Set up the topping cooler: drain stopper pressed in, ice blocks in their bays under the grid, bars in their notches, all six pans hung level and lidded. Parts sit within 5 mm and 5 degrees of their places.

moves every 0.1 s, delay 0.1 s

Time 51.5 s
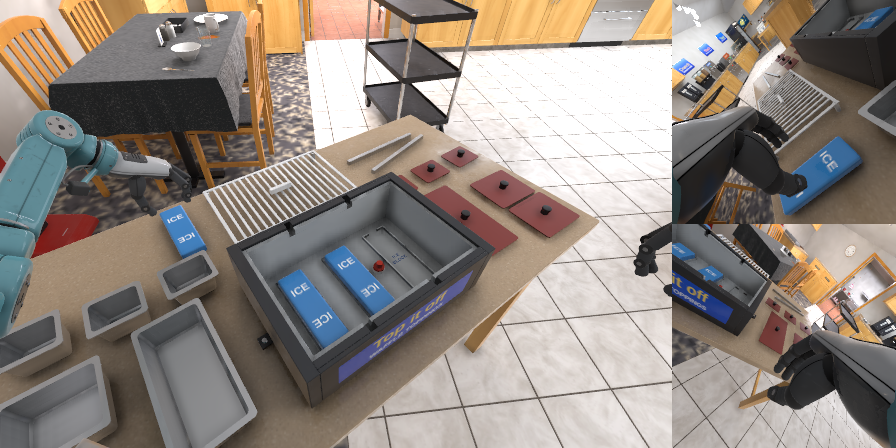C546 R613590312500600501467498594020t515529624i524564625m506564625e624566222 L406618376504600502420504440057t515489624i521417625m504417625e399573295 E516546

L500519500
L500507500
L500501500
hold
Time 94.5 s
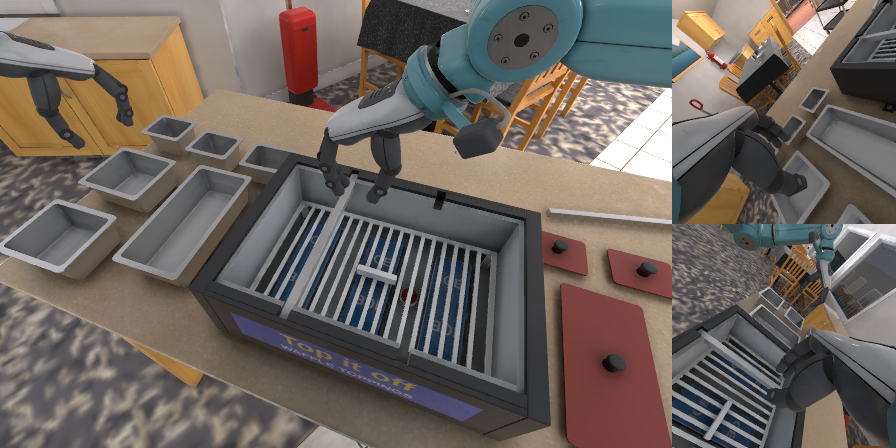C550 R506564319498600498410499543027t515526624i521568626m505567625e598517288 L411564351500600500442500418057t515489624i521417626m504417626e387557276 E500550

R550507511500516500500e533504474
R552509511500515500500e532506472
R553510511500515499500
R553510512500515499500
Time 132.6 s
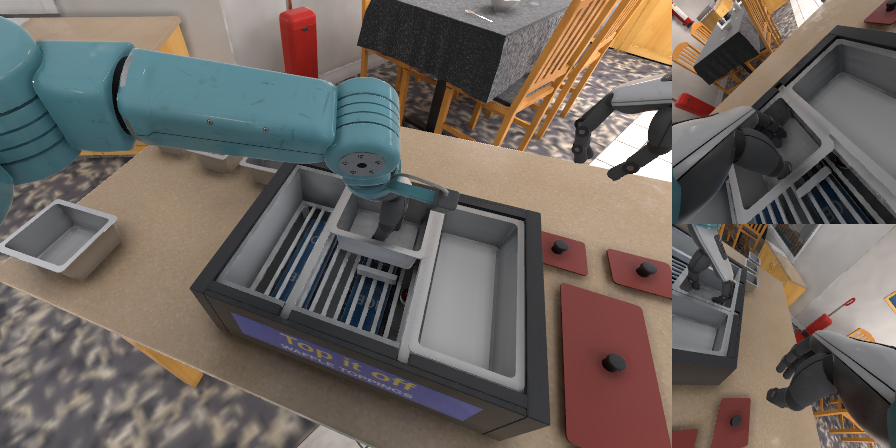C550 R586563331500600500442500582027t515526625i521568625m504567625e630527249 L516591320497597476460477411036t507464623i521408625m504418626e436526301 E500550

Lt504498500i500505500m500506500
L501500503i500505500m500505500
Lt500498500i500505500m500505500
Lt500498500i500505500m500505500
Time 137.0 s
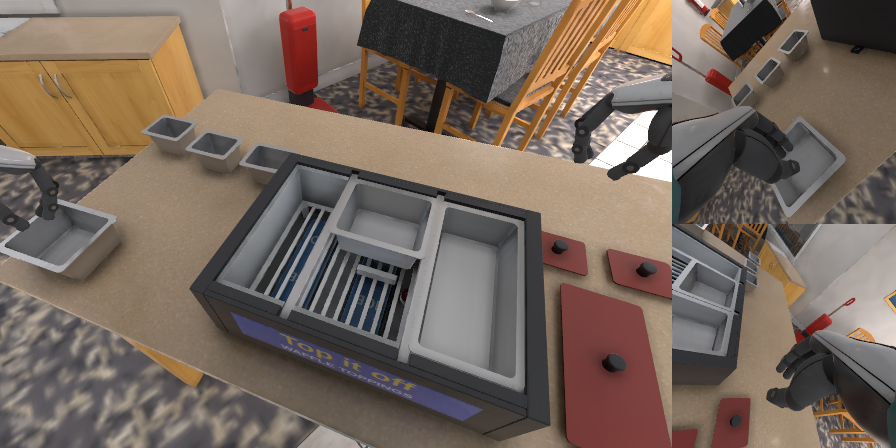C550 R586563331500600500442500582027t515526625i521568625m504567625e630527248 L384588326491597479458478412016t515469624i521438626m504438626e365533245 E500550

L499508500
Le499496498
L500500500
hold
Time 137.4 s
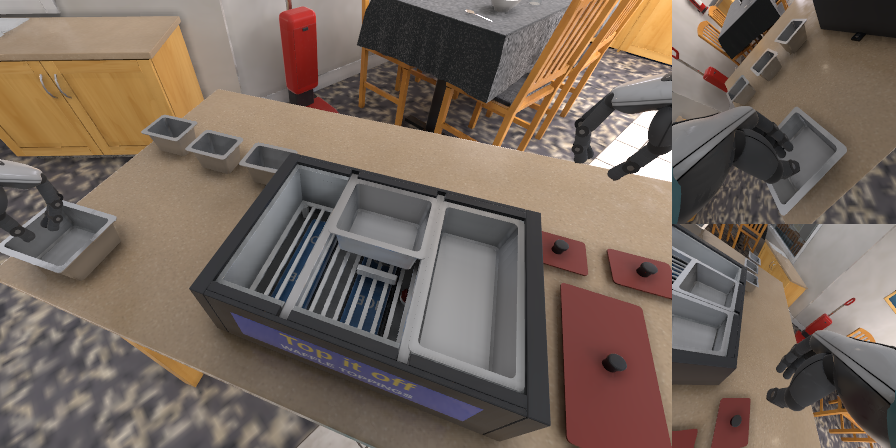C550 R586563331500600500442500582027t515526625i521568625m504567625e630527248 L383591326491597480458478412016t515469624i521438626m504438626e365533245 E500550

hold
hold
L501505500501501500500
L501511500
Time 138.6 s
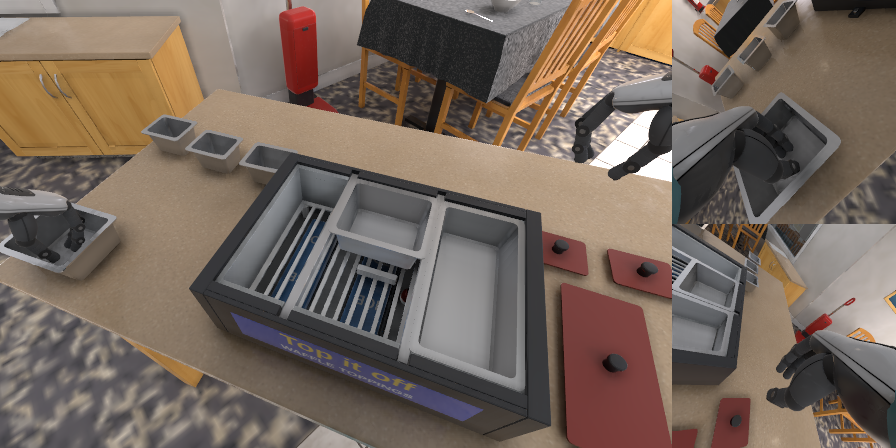C550 R586563331500600500442500582027t515526625i521568625m504567625e630526248 L383606326490598480458478412016t515469624i521438626m504438626e365536247 E500550

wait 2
L500501500t500505500i500495500m500495500
Lt500511500i500489500m500489500
Lt500515500i500485500m500485500
Lt500518500i500483500m500483500
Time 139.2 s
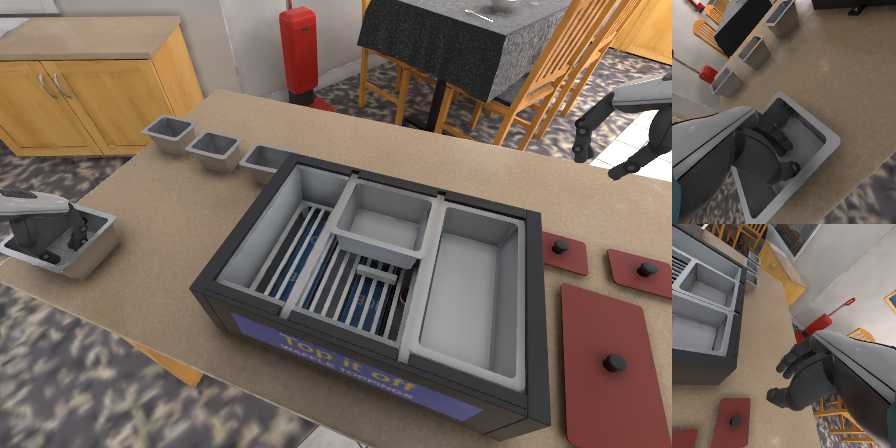C550 R586563331500600500442500582027t515526625i521568625m504567625e630526248 L383607326490598480458478412027t515473624i521431626m504432625e365536247 E500550

Lt500527500i500482500m500475500
Lt501538499i500483500m500471500
Lt501545497i500482499m500468498
Lt503551495i501481499m499466497
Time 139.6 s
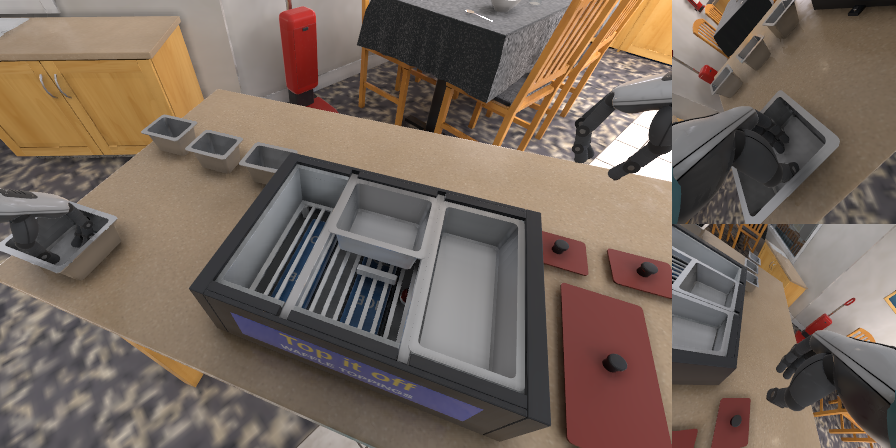C550 R586563331500600500442500582027t515526625i521568625m504567625e630526248 L383606326491598480458478412033t514471624i521418626m505428626e365536247 E500550

Lt502556491i501480498m499463495
Lt504561488i501480498m498460494
Lt505560487i501478497m498458492
Lt508559487i501478496m497459492
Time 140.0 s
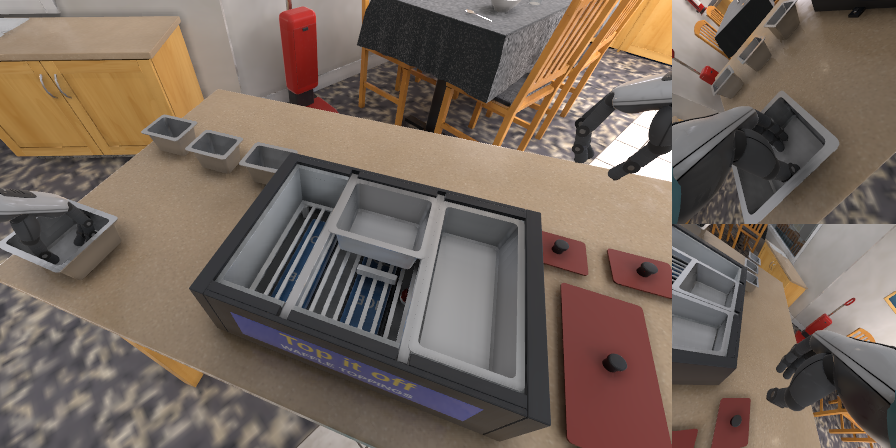C550 R586563331500600500442500582027t515526625i521568625m504567625e630527248 L383606326491598481457479412040t513472627i521410626m505425627e365536246 E500550

Lt509558487i501486496
Lt510557488i500502500
Lt510557488i500504501m496460491
Lt510556489i500505501m496460491
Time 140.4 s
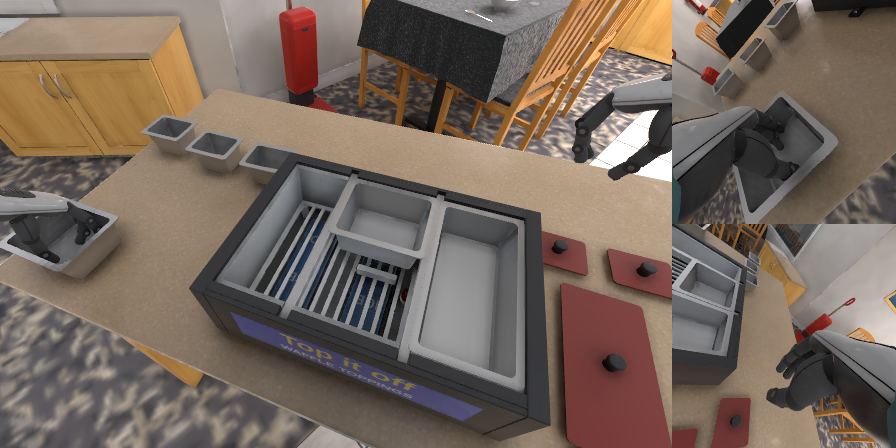C550 R586563331500600500442500582027t515526625i521568625m504567625e630527248 L383606326491598482458479412046t514471627i522397624m505423627e365536246 E500550

Lt509555489i500506501
L500496499i500506501
L501482499t507553490i500505501
L502465500t505552490m496457490
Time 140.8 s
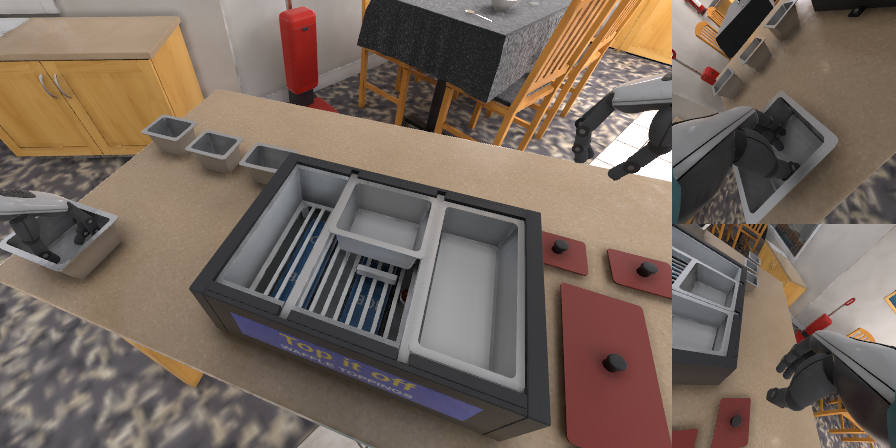C550 R586563331500600500442500582027t515526625i521568625m504567625e630526248 L383605325491598481458478412042t515471626i521404625m505424627e365535245 E500550

L505456499t503551491i499503500
L511455498t500551491m496460491
L518458496t500551492
L525462493t501550493m496459491
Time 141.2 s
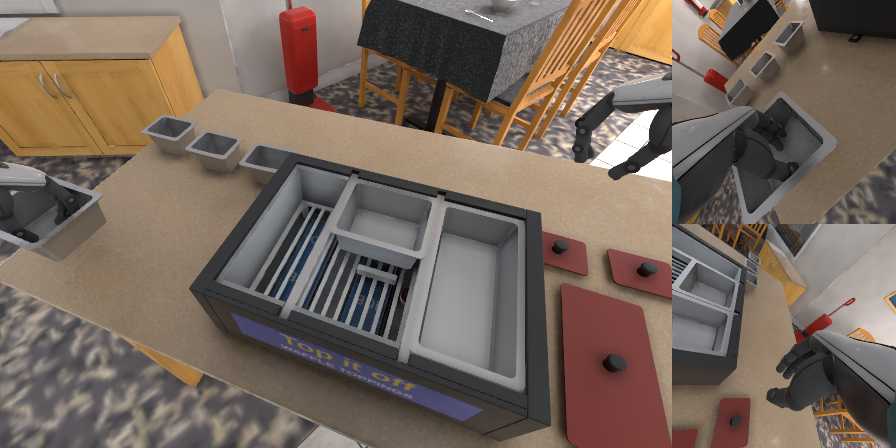C550 R586563331500600500442500582027t515526625i521568625m504567625e630526248 L387587325490598481458478412039t513469625i521407625m504424626e365532244 E500550

L533468490t503549493i500499500
L540475489t503548493m497459491
L548482487t503548494m498459491e502491509
L552488486t503547494i501499500
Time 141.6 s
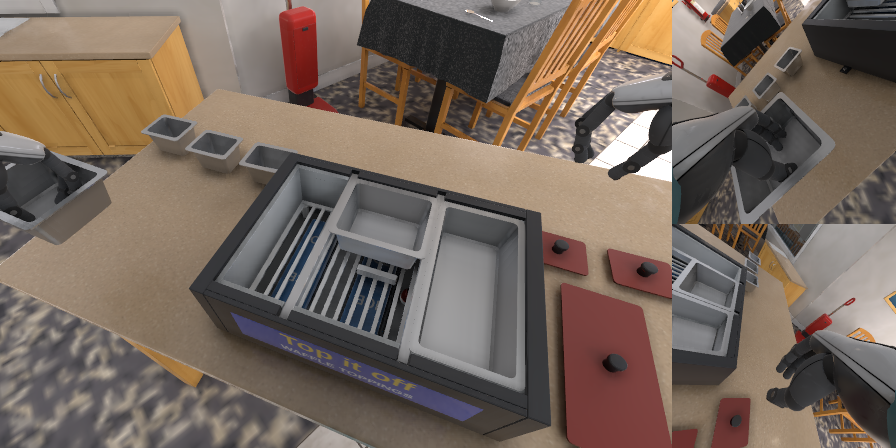C550 R586563331500600500442500582027t515526625i521568625m504567625e630526248 L402575320490598481458478412039t511469624i521407625m503422626e365530245 E500550

L554492485500499500500t504547495m499459491
L555494484t504547495i501499500
L555495484t504547495m499460490
L554495485e513487528
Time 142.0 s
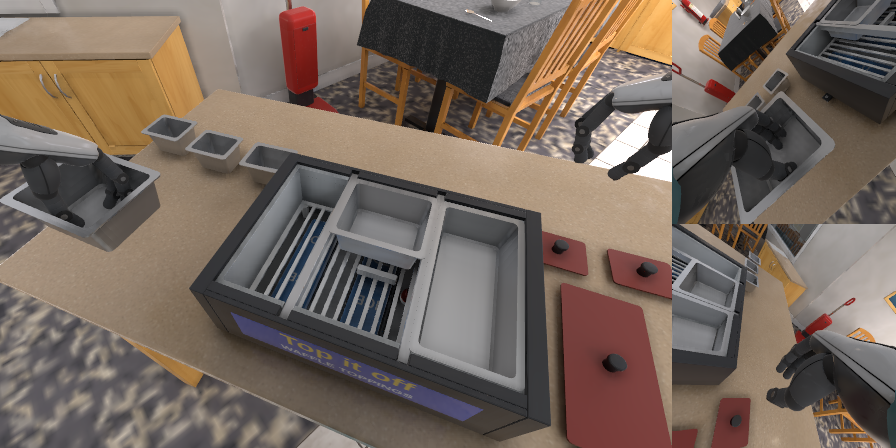C550 R586563331500600500442500582027t515526625i521568625m504567625e630526248 L425572314490598481459478412040t512467624i521405625m504419627e368527254 E500550

L554495485m499462490
L554494484t503547496
L555495484
L555494485t503547496i500501501e531481538
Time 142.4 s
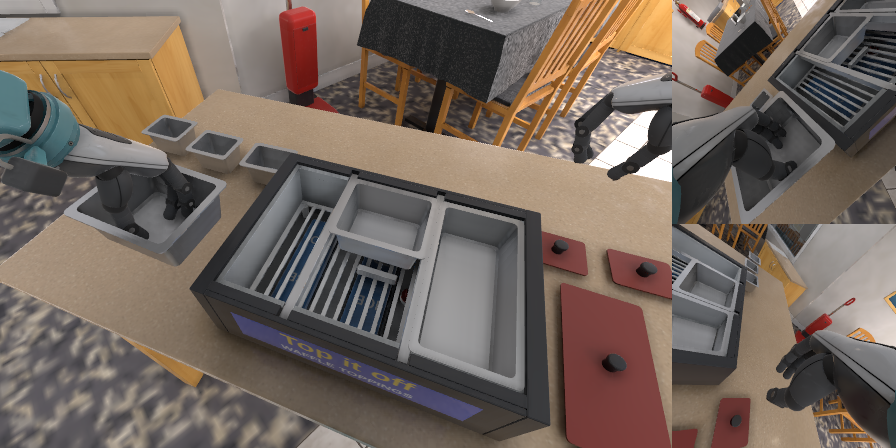C550 R586564331500600500442500582027t515526625i521568625m504567625e630526248 L448570307490598480459478412040t512466624i521405625m504418627e377521269 E500550

L554494485t503547496
L554494484
L554495484500499499500t503547496m499464490
L554495485
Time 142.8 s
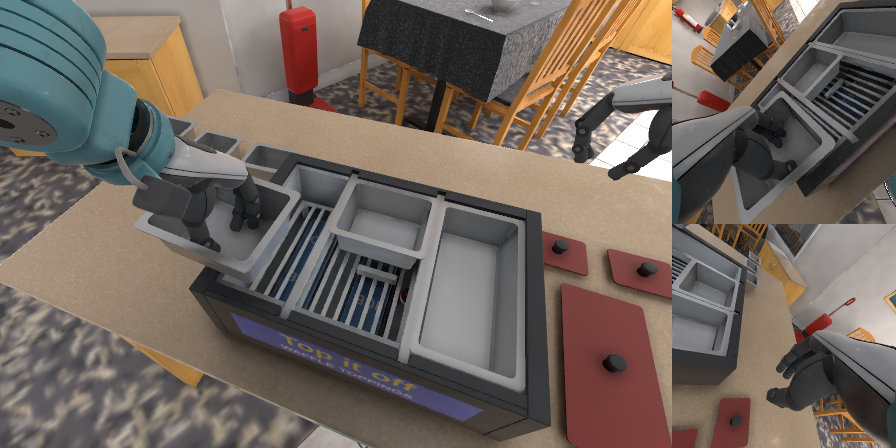C550 R586563331500600500442500582027t515526625i521568625m504567625e630526248 L472568300490597480459478412039t512465624i521405626m505418627e396513285 E500550

L555494485t503547496i501502500e555483525
L553496485t503547497e557484519
L550501485t503548497m498464491e554490515
L541508488i500503500e545497511
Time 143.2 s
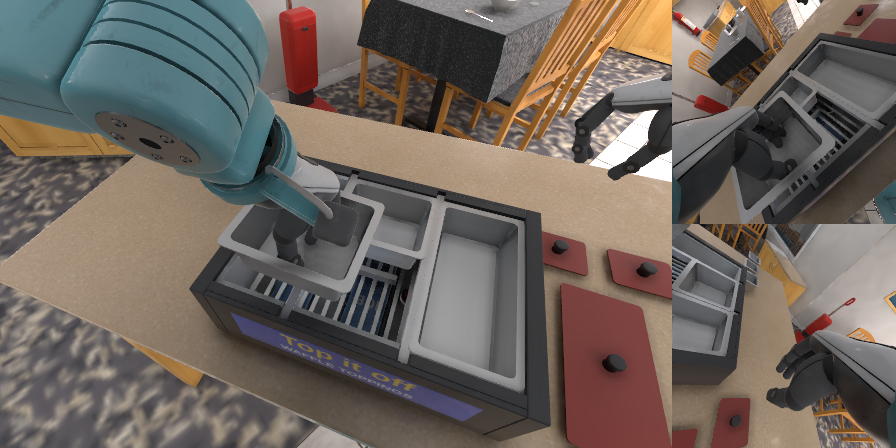C550 R586563331500600500442500582027t515526625i521568625m504567625e630527248 L495566294490597480460478411039t513464623i522405625m505418626e420507294 E500550

L525518494m498464491
L510521497m497464490
L502513499
Lt503548496
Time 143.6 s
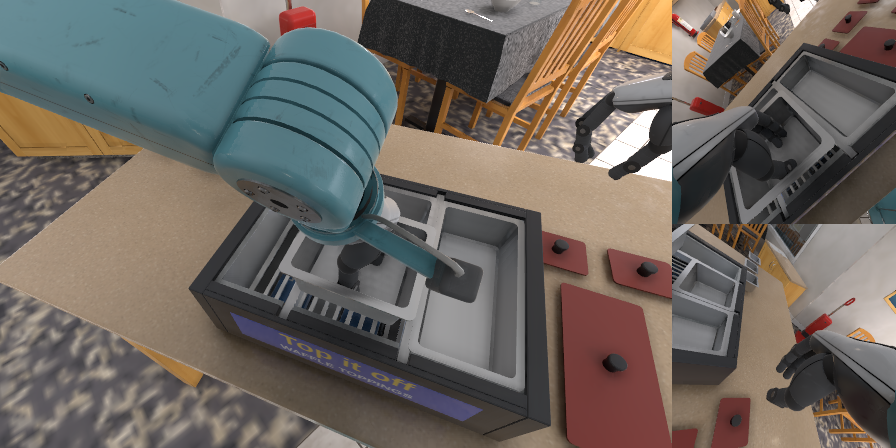C550 R586563331500600500442500582027t515526625i521568625m504567625e630526248 L504572291490597480459478411038t513465623i522407625m505417626e428509296 E500550

L500500500
hold
Li499500500
hold
Lt502550497i500499500
Li500499500
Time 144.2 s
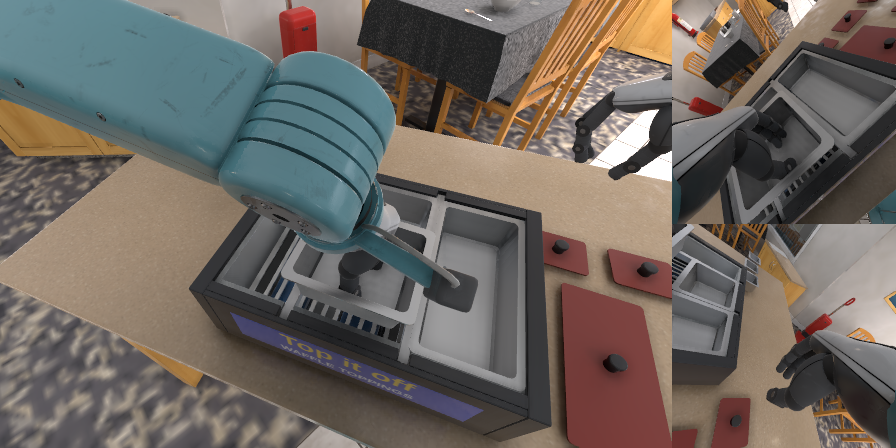C550 R586563331500600500442500582027t515526625i521568625m504567625e630526248 L504574291491598480459478411038t513464623i521407625m504417627e428509297 E500550

Lm498463491
Li500499500
L500500500t503550497
L500503500500499498500i500498500
L501507500499499497500
L501512500500499497500t503550496
L501517500500499498500t502550496
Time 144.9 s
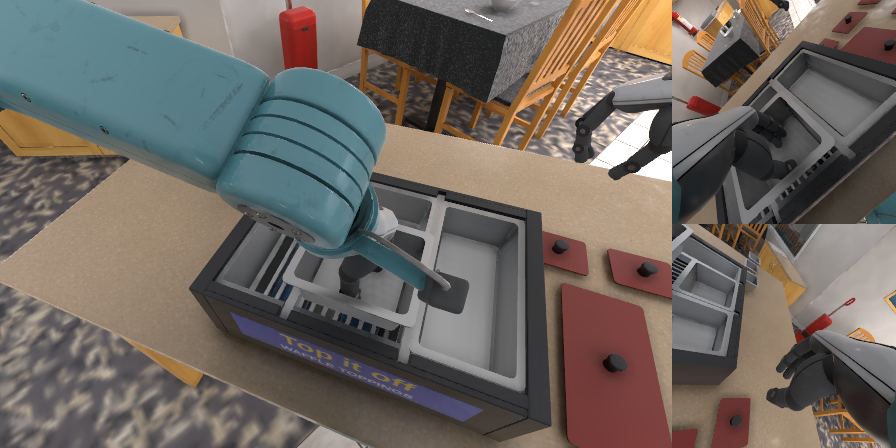C550 R586563331500600500442500582027t515526625i521568625m504567625e630526248 L505576291493598479460478411039t513465624i521406626m504417627e427511297 E500550

L500521499500500499500
L500522500
L500519500
L500514500t502551496
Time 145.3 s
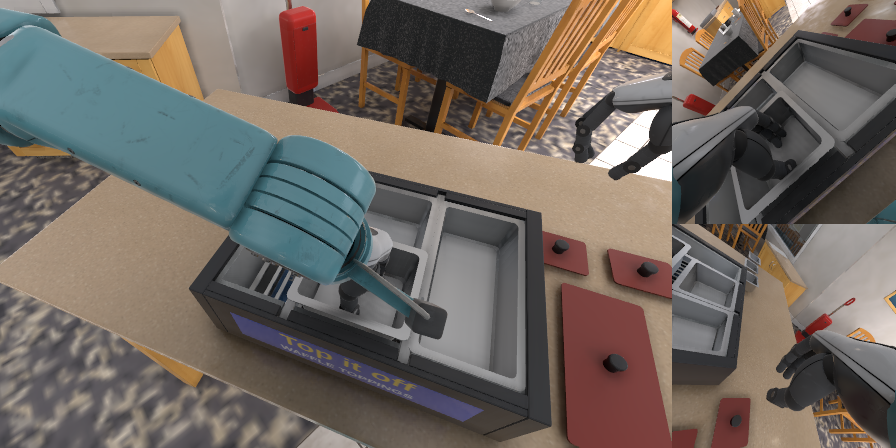C550 R586563331500600500442500582027t515526625i521568625m504567625e630526248 L505586291495598479460479411039t513464623i521406626m504417627e428518299 E500550

L500510500i501499500
L500507500
L500505500
L500504500i500500499
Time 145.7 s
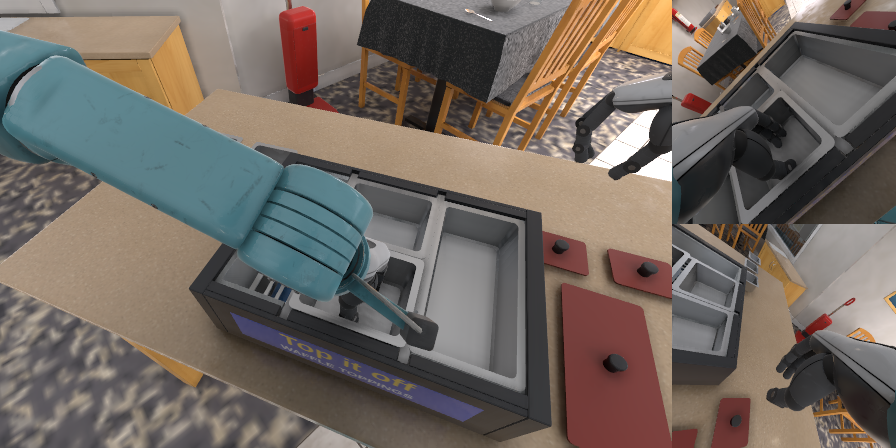C550 R586563331500600500442500582027t515526625i521568625m504567625e630526248 L505590291495598479460479411039t512464623i521405626m504417627e428520299 E500550

L500502500
L500501500
Lm499464490
Li500500501
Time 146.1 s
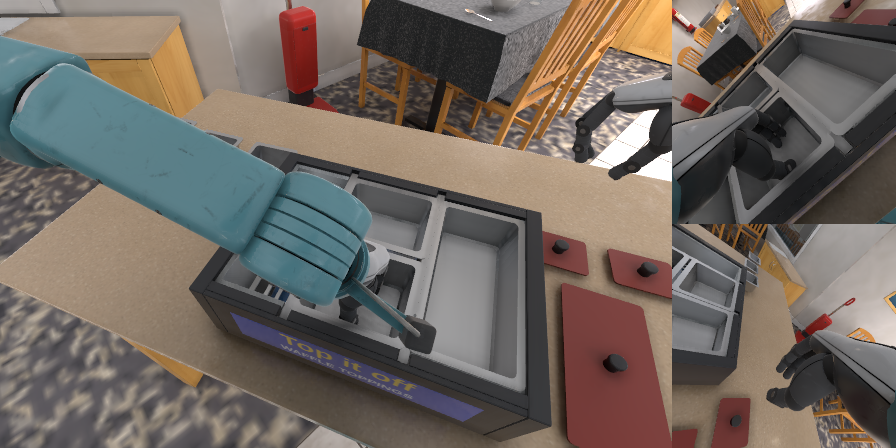C550 R586563331500600500442500582027t515526625i521568625m504567625e630526248 L505590291495598479460479411039t512464623i521405625m504417627e428521300 E500550

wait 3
Li500501500
hold
Lt502552496
L500500501t503508501i500505500m499500499
L500499502500502500500t503505501m500505499
L500499503501503500500t503504501i500505500m500506499
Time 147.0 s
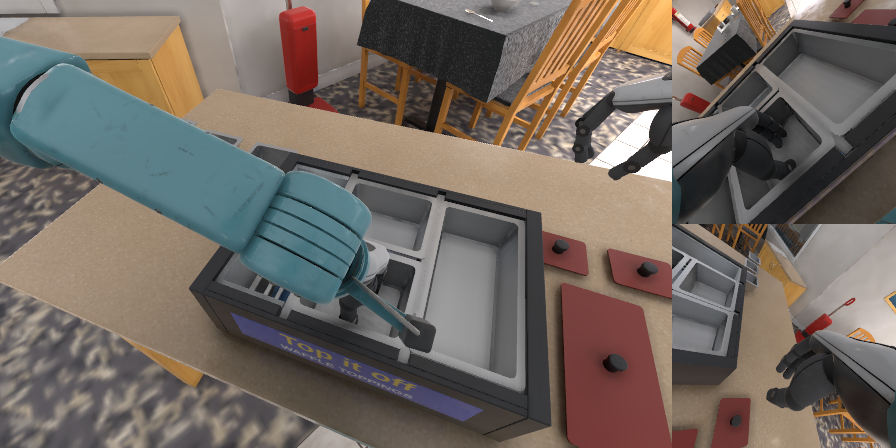C550 R586563331500600500442500582027t515526625i521568625m504567625e630526248 L505590291495598479459479412035t513464623i521409625m504420626e428521300 E500550

L500500503501503500500i500505500m500506499
Lt501502501i500505500m500506500
Lt500498500i500505500m500505500
Lt500497500i500505500m500505500
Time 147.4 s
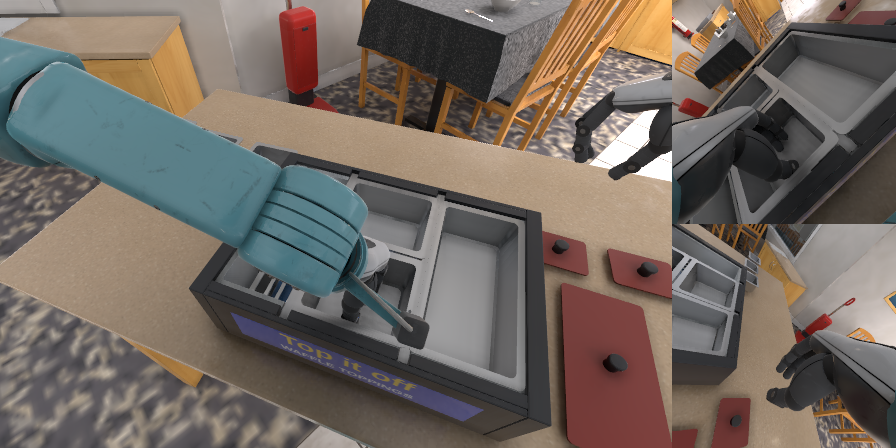C550 R586563331500600500442500582027t515526625i521568625m504567625e630526248 L505590292494598480456479413032t515467625i521414625m504427625e427521299 E500550

Lt500496500i500505500m500505500
Lt500497500i500505500m500505500
Lt500497500i500505500m500505500
Lt500496500i500505500m500505500
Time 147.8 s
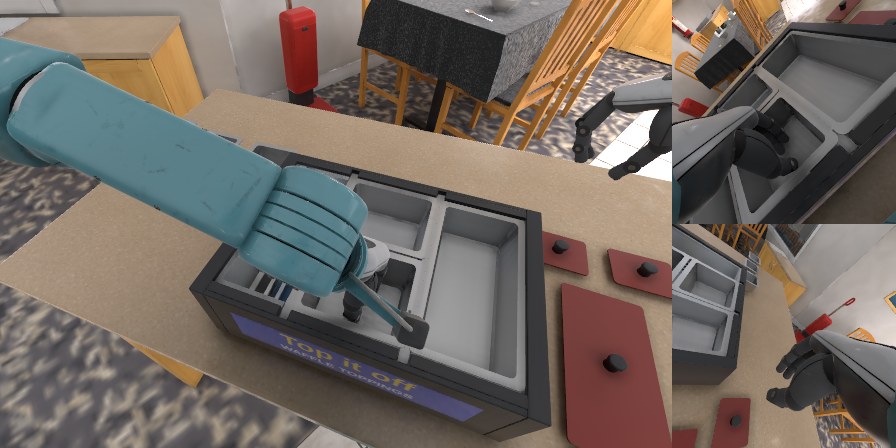C550 R586563331500600500442500582027t515526625i521568625m504567625e630526248 L505590292494598480456479412022t515463625i521420625m504433625e427521299 E500550

L500496500i500505500m500505500e500494499
L500483500t500496500i500505500m500505500e498486497
L500469500t500496500i500505500m500505500e496480495
L500458500i500505500m500505500e495476493
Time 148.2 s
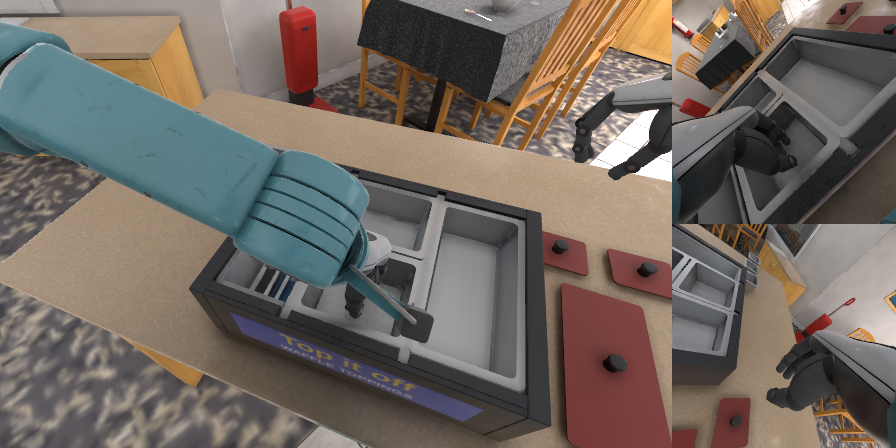C550 R586563331500600500442500582027t515526625i521568625m504567625e630527248 L505586292494598480456479412012t515459625i521426625m504439625e427519299 E500550

L500454500i500505500m500505500e494475492
L500460500i500505500m500505500e496478493
Re501499500 L500471499i500505500m500505500e497484494
L500485500i500505500m500505500e500493497
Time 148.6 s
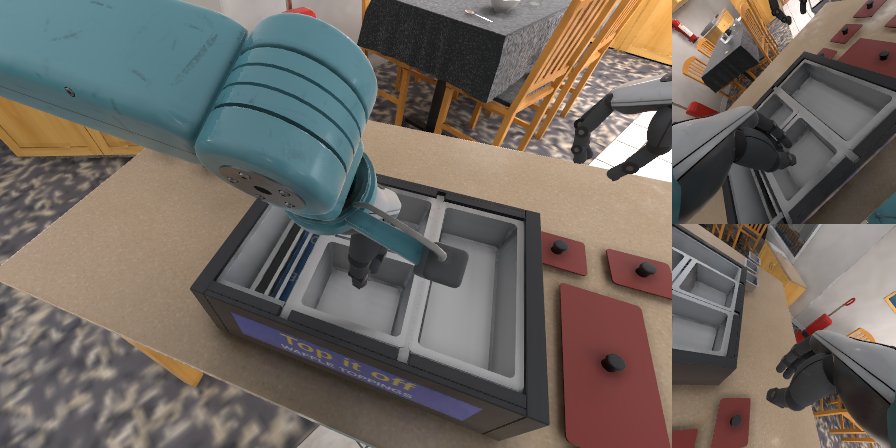C550 R586564331500600500442500582027t515526625i521568625m504567625e630527249 L505569292494598480456480412004t515457625i521432625m504445626e425509296 E500550

Li500505500e501498499
Li500505500
Li500505500
Li500506500 B500501499
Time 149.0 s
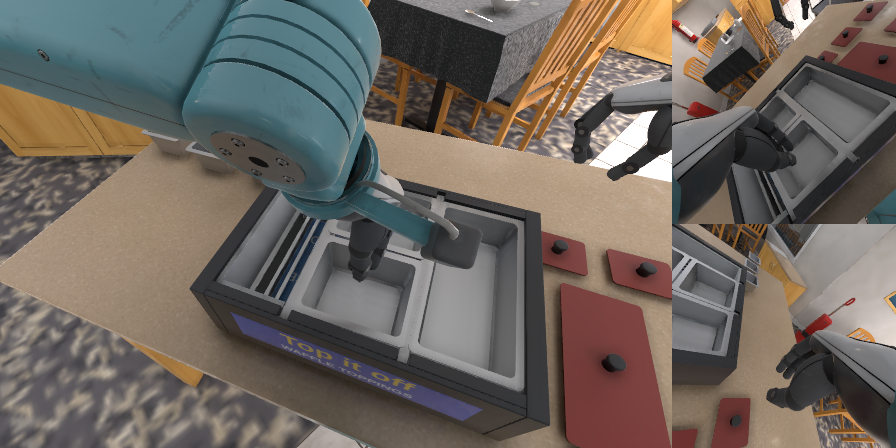C550 R586564331500600500442500582027t515526625i521568625m504567625e630526248 L505566292494598480456479412000t515457625i521438626m504449626e425507295 E500550

L500500500i500506500 B501507495
Li500506500 B503517489
Li500506500 B505529481
Lt500499499i500502499m500501499 B508540474
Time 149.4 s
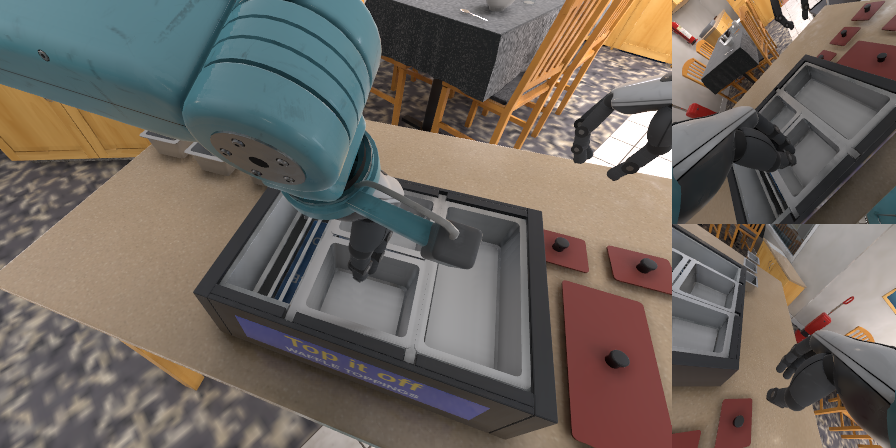C550 R585564331500600500442500582027t515526625i521568625m504567625e630526248 L505566292494598480456479412000t515458625i521445626m504449626e424507295 E500550

Lt502482493i499511495m500507497 B510549467
Lt502478491i499513494m500508496 B511555463
Lt501486495i499508497m500504498 B512559460
Lt501496499i500502499m500501500 B513562458
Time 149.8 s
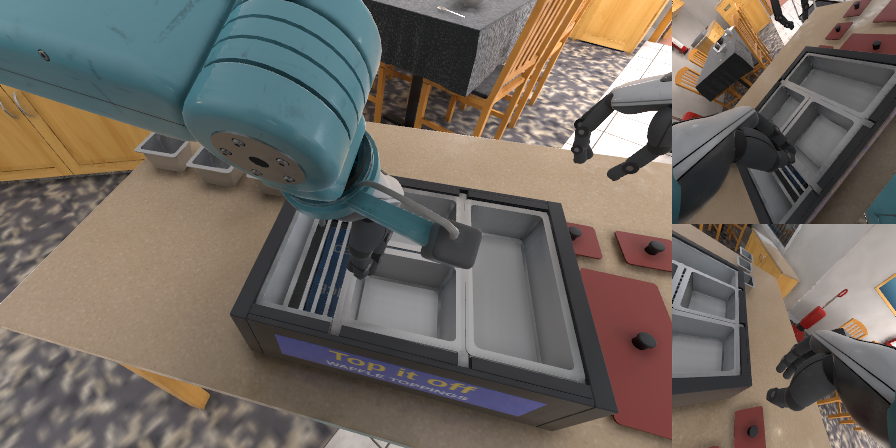C550 R586564331500600500442500582027t515526625i521568625m504567625e630526248 L505566292494598480456479412000t515454624i522447625m504451625e425507295 E500550

Lt500499499i500501499m500499500 B513563457
Lt500499499m500500499 B513561459
Lm500501499 B512557461
B511551465
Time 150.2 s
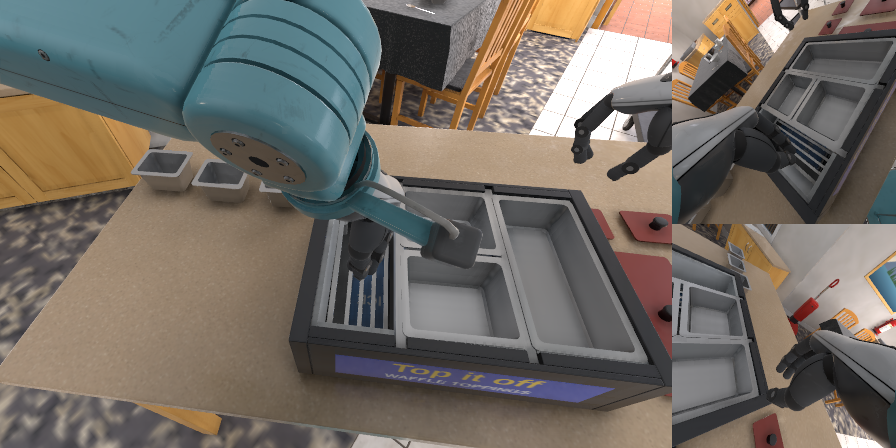C550 R586564331500600500442500582027t515526625i521568625m504567625e630526248 L505566292494598480456479412000t515456624i522446625m504450625e425507295 E500550

B509543470
B506534477
Lt500497499 B504523484
B502512492
